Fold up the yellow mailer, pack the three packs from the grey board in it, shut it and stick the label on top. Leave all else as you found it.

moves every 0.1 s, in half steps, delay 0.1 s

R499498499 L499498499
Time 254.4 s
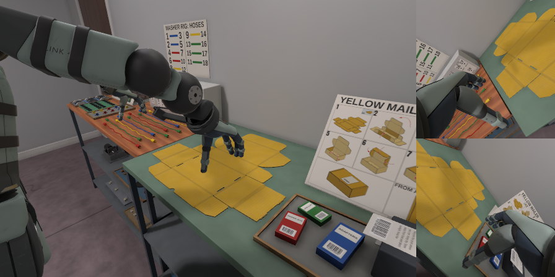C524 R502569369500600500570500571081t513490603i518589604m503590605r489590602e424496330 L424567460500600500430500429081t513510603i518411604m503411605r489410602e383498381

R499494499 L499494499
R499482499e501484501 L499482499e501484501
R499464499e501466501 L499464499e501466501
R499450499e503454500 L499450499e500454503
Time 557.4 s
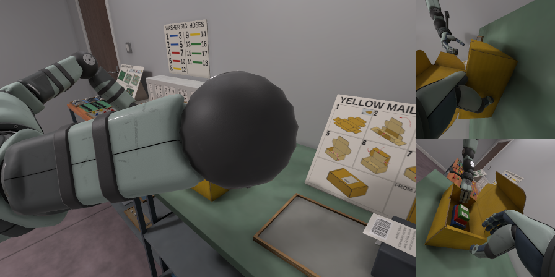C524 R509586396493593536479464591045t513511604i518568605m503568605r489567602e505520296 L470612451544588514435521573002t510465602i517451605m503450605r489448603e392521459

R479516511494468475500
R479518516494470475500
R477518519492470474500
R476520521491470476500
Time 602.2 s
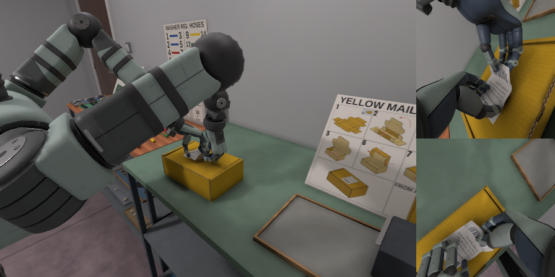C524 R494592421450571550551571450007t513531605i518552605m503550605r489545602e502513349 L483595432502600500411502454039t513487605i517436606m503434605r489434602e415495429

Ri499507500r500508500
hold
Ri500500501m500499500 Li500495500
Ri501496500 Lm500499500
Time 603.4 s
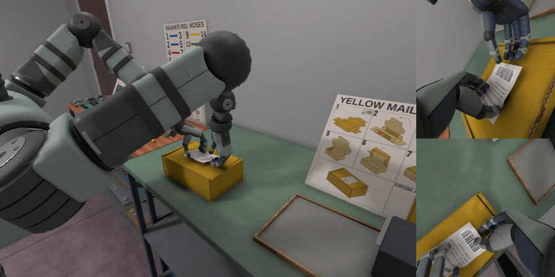C524 R499592416450571549551571451013t513526605i518552605m503552605r489553602e504513345 L483595432502600500411502454041t512487605i518432606m503435605r489434602e415495429

R544486455 Li500502500m501498501
R552478446498496499500
R554468442494490494500 Li500503500
R551462443492482487500
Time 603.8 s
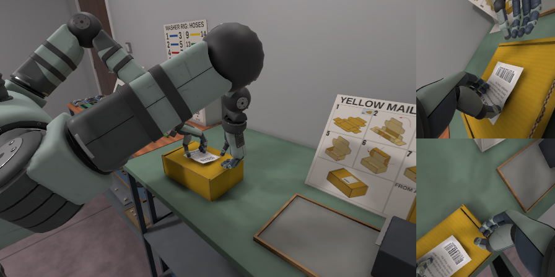C524 R508589406449572548552570451013t513526605i518552605m503552605r489553602e507511337 L483595432502600500411502454041t513487605i518433606m503435605r489434602e415495429

R545460441488476482500
R536460440486474481500 Li499504500m500497501
R526460441484474480500
R516468453488480485500
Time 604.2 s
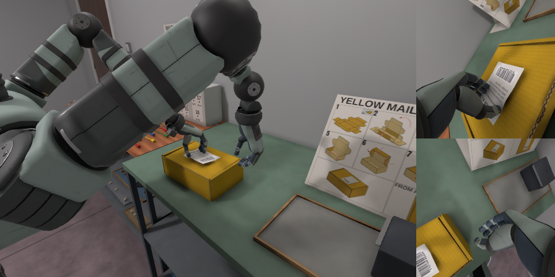C524 R518581393452581533568558456013t513526605i518552605m503552605r489553602e504503331 L483595432502600500411502454041t513487605i518433606m504436605r489434602e415495429

R507484478 Lt500499500i500505500
R501496496497496498500 L493512500i500505499m500497501
Lm500496501
R497500501500500500500 Li500505499
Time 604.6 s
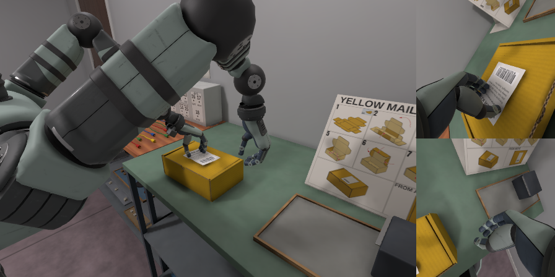C524 R520578389454585525574553459013t513526605i518552605m503552605r489553602e502499329 L483595432502600501411502454039t513487605i518434605m503436605r489434602e415495429

R497500501 Li500503500
hold
Lt500501500
Li500499500
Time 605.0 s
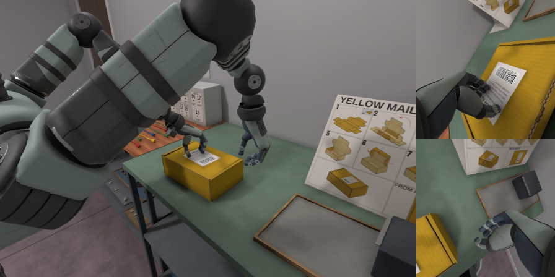C524 R520578389454585526574553458013t513526605i518552605m503552605r489553602e502499329 L483596432502600501411502454038t513486605i517438605m504435605r489434602e415495429

R498500503
Lt499501500m500496502
Li500498501
hold
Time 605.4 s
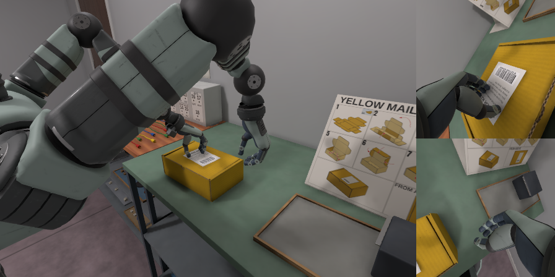C524 R520578389454585526574553458013t513526605i518552605m503552605r489553602e502499330 L483596432502600501411502454038t512487605i517437605m504435605r489434602e415495429

Li500497501
L496510499
L496498499498498506500i500496500
L501488496
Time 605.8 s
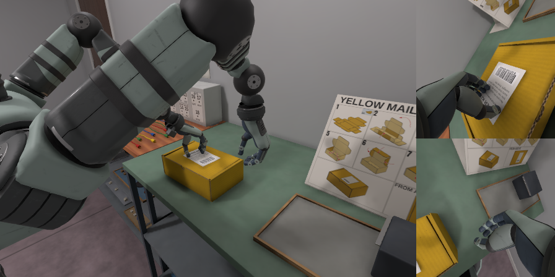C524 R520578389454585526574553458013t513526605i518552605m503552605r489553602e502499330 L482595431500600500412500453040t512487605i517435606m504433606r489434602e415495429

L520484480498500503500i500498500m499498501
L537490462t501500500i500501500m500502500
L530508465m500503499
L513522480
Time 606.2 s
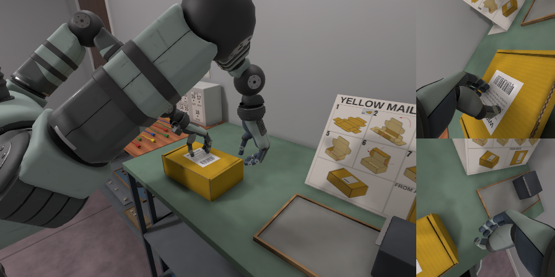C524 R520578389454585526574553458013t513526605i518552605m503552605r489553602e502499330 L488594427499600499412499453042t512487605i517434606m503432607r489434602e417494425

L501518496m500502499
L496508499499500502500
L497498498
L502488494i500499500
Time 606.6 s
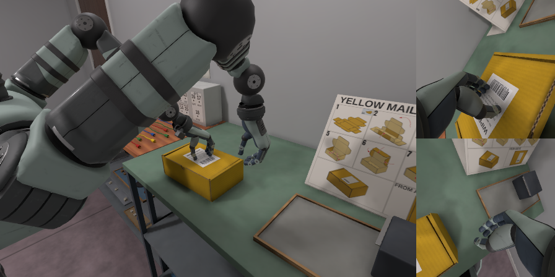C524 R520578389454585526574553458013t513526605i518552605m503552605r489553602e502499330 L489595425499600499412499453040t513487605i517435605m503435605r489434602e420496424

L520486477
L533490464
L528508468
L513520484
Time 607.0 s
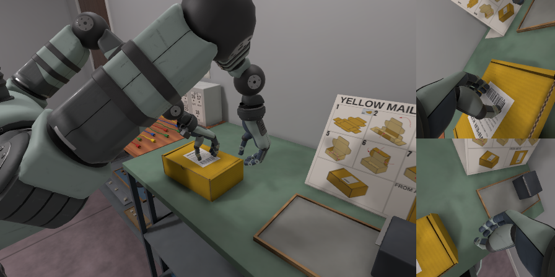C524 R520578389454585526574553458013t513526605i518552605m503552605r489553602e502499329 L494594420498600499412498453040t513487605i517434605m503435605r489434602e422496420

L501518496
L496510499
Lm500498501
hold
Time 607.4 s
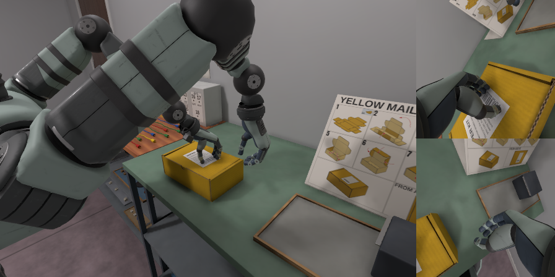C524 R519578389454585526574553458013t513526605i518552605m503552605r489553602e502499330 L495595419499600500412499453039t513487605i517436605m503436605r489434602e425498419

hold
R502492489498490492500t500497500i500503500m500503500r501502500 L496492499t500503500i501494501m500493501r500497500
R506484480494480484500t500494500i500507500m500507500r501506500 L494476501t500507500i501489501m500488501r500493500
R507478474493476481500t500491500i500510500m500510500r500509500 L490460505t500510500i501487500m500486500r500490500
R505476470493476478500t500489500i500511500m500511500r500511500 L476454511500498500500t500511500i500490499m500489499r500489500
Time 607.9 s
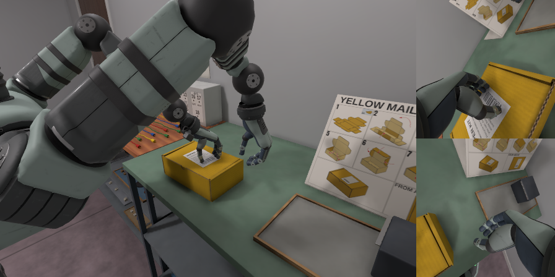C524 R521576386458588520581547464021t513523605i518556605m503556605r490557602e500496328 L495593420498600499412498453051t513491605i518428606m503428606r489429602e422495419

R505478470493476478500t500488500i500511500m500511500r500511500e480472487 L461452523t500511500i499491500m500491500r500489500
R506478473493476481500t500488500i500510500m500510500r500511500e473468490 L446456532500496500500t500510500i499492500m500493500r500490500
R506480476493476481500i500507500m500507500 L428458544
R506482476493478481500 L416458553500496500500
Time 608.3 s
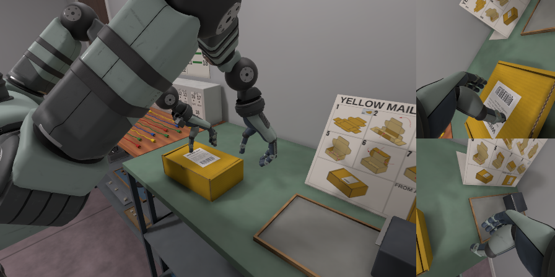C524 R523573381467594510591535476045t513511605i518568606m503568605r490569602e497491325 L488584424499600499413499452074t513503605i518416606m503417606r489417602e415490421

R501488484496486488500 L408460557
R498494492 L404464557
L403468558500498500500e397484541
L404470559e392492537
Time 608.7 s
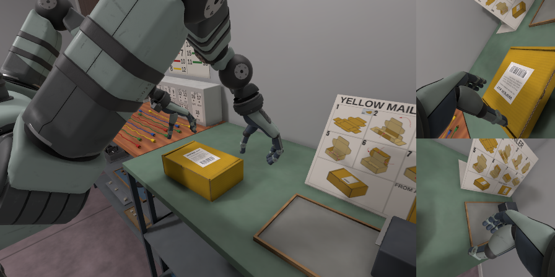C524 R525570377475597504595526485053t513506605i518572606m503572605r489573602e494488322 L467576436499600499413499450079t513506605i517414605m503415605r489414602e390481430

L404470559502498501500e389500531
L410474554501498503500
L440484533
hold
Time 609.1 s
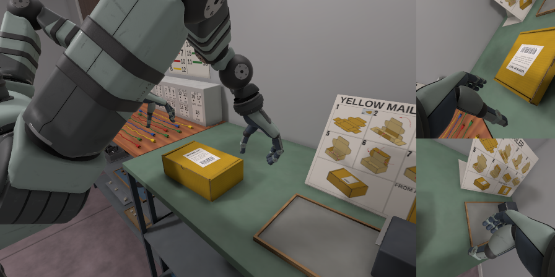C524 R524570377475597504595526485053t513506605i518572606m503572605r489573602e494488322 L449570448499600499414499449079t513506605i517414605m503415605r489414602e369482435

L498498499
hold
hold
hold
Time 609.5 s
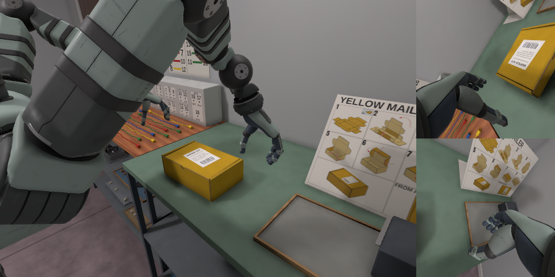C524 R525570377475597504595526484053t513506605i518572606m503572605r489573602e494488322 L448570448498600499414498449079t513506605i517414605m503415605r489414602e369482435

hold
R496498495 L497498498
R498498496
hold
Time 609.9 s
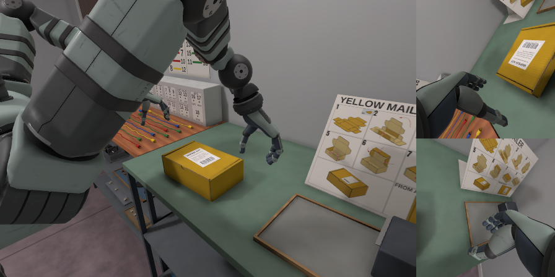C524 R524570377475597504595526485053t513506605i518572606m503572605r489573602e494488322 L448570448498600499414498449079t513506605i517414605m503415605r489414602e369482435

hold
hold
hold
hold
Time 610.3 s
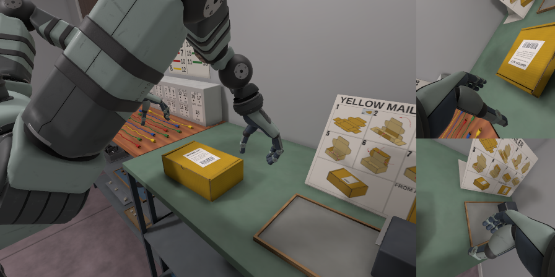C524 R524570377475597504595526485053t513506605i518572606m503572605r489573602e494488322 L448570448498600499414498449079t513506605i517414605m503415605r489414602e369482435

hold
hold
hold
hold
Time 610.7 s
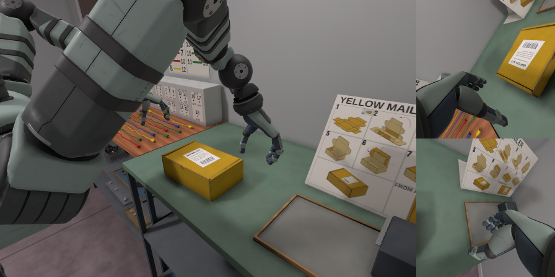C524 R524570377475597504595526485053t513506605i518572606m503572605r489573602e494488322 L448570448498600499414498449079t513506605i517414605m503415605r489414602e369482435

done
